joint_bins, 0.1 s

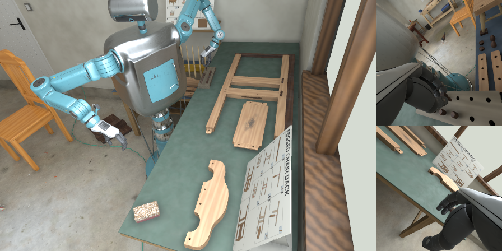R joints 108 121 -111 136 84 -51 -11, 291 -402 167, 0 0 -100, 91 42 0, 64, tips 15 7 124, 21 86 125, 5 86 125. L joints 50 130 -113 116 131 -57 -158, -20 475 93, 0 0 -100, 30 96 0, 1, tips 15 -38 123, 24 -59 126, 6 -51 124. Torso joints 341. Base. Camera 1137 -593 896, -62 44 -65, 66 74 -13

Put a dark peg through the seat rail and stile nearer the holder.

128 128 128 128 128 128 128 171 128 128 128 128 128 128 128 128 128 128 120 141 123 131 121 138 0 129 127 127 128 128 128 128 128 128 128 128 128 128
